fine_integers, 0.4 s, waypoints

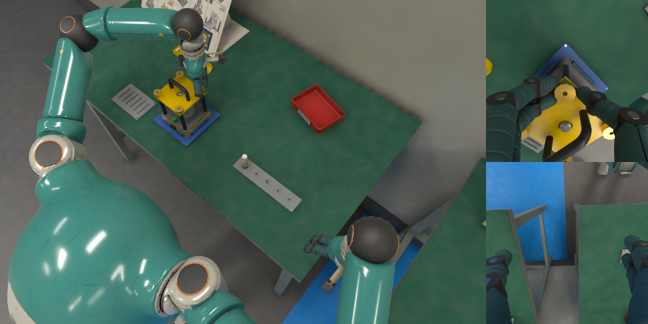R 322 -427 203, 1 1 -100, 0 100 1, 126, tips 0 -75 146, 12 74 147, -12 74 147. L 509 162 152, 0 0 -100, -75 -66 0, 22, tips 0 20 145, 12 -19 147, -12 -19 146. Base. Camera 97 -376 968, 33 31 -89, 65 -76 -2
32215,-42684,20323,20,31337,135,12610,0,-7490,14558,1151,7365,14673,-1152,7365,14673,50938,16169,15228,28618,-12943,-32,2160,0,1954,14521,1152,-1928,14651,-1152,-1904,14643,0,0,0

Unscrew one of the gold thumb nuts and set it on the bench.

32201,-42684,20339,21,31335,134,12610,0,-7487,14560,1152,7360,14675,-1151,7360,14675,50926,16285,15272,23568,-20835,81,2361,0,2052,14520,1151,-1979,14648,-1151,-2002,14643,-1,1,-1
